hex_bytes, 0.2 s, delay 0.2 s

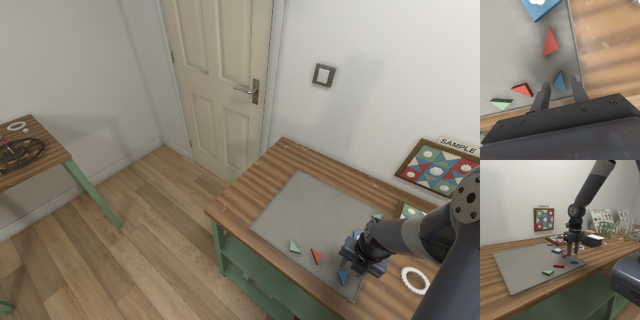R 350 714 245, 0 100 1, 79 0 -62, 40. Base. Camera 771, 0 70 72, 100 0 0

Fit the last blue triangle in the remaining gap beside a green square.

7F57F8808800800800A25800800800
